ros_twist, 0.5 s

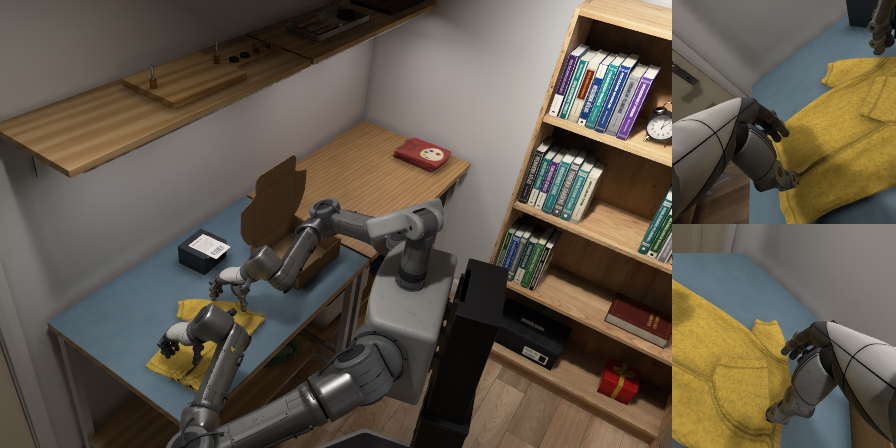R 575 -113 840, 0 0 -100, 99 -17 0, 84, tips 11 2 134, 25 101 135, 6 103 135, -11 101 132. L 594 114 839, 0 0 -100, -99 16 0, 56, tips 13 -15 134, 25 -86 135, 7 -87 135, -12 -88 131. Base. Camera -13 1072 2161, 19 -78 -60, -95 -31 10

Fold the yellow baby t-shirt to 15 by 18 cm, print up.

right_twist: {linear: {x: 0.077, y: -0.005, z: 0.045}, angular: {x: 0.00, y: 0.00, z: 0.00}}
right_gripper: {position: 0.072}
right_thumb: {thumb_x: 0.002, thumb_y: 0.011, thumb_z: -0.001}
right_index: {index_x: 0.000, index_y: -0.018, index_z: 0.001}
right_middle: {middle_x: -0.002, middle_y: -0.018, middle_z: -0.001}
right_ring: {ring_x: 0.000, ring_y: -0.010, ring_z: 0.000}
left_twist: {linear: {x: 0.059, y: 0.003, z: 0.045}, angular: {x: 0.00, y: 0.00, z: 0.00}}
left_gripper: {position: 0.053}
left_thumb: {thumb_x: 0.001, thumb_y: -0.007, thumb_z: 0.000}
left_index: {index_x: 0.000, index_y: 0.006, index_z: 0.000}
left_middle: {middle_x: -0.001, middle_y: 0.009, middle_z: 0.000}
left_ring: {ring_x: 0.001, ring_y: 0.009, ring_z: 0.000}
cmd_vel: {linear: {x: 0.000, y: 0.000}, angular: {z: 0.000}}
